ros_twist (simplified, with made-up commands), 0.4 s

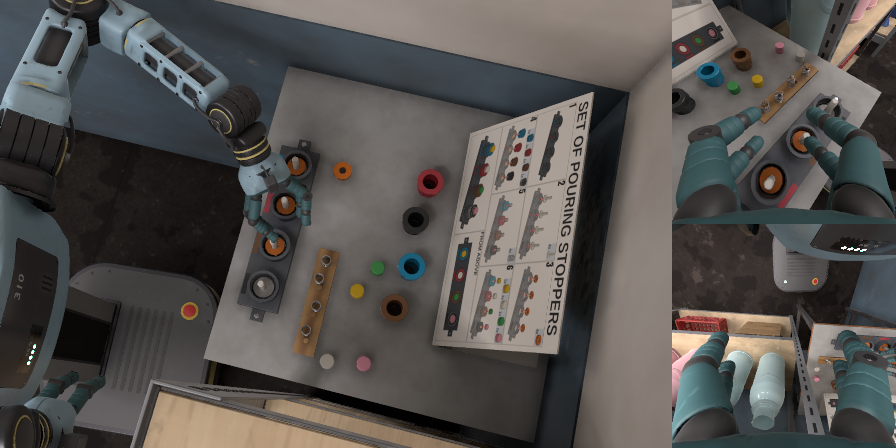R 234 -134 348, 0 0 -100, 0 100 0, 112, tips 19 -66 131, 19 66 131, -19 66 131, -19 -66 131. L 431 241 111, 44 -61 -66, -80 -59 1, 46, tips 19 31 131, 19 -31 131, -19 -31 131, -19 31 131. Base. Camera 573 -37 1295, -5 24 -97, 99 16 -1

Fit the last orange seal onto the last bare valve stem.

right_twist: {linear: {x: 0.000, y: 0.001, z: 0.000}, angular: {x: 0.00, y: 0.00, z: 0.00}}
right_gripper: {position: 0.112}
right_thumb: {thumb_x: 0.000, thumb_y: 0.000, thumb_z: 0.000}
right_index: {index_x: 0.000, index_y: 0.000, index_z: 0.000}
right_middle: {middle_x: 0.000, middle_y: 0.000, middle_z: 0.000}
right_ring: {ring_x: 0.000, ring_y: 0.000, ring_z: 0.000}
left_twist: {linear: {x: 0.114, y: 0.190, z: -0.071}, angular: {x: 0.06, y: 0.06, z: 0.67}}
left_gripper: {position: 0.046}
left_thumb: {thumb_x: 0.000, thumb_y: 0.000, thumb_z: 0.000}
left_index: {index_x: 0.000, index_y: 0.000, index_z: 0.000}
left_middle: {middle_x: 0.000, middle_y: 0.000, middle_z: 0.000}
left_ring: {ring_x: 0.000, ring_y: 0.000, ring_z: 0.000}
cmd_vel: {linear: {x: 0.000, y: 0.000}, angular: {z: 0.000}}
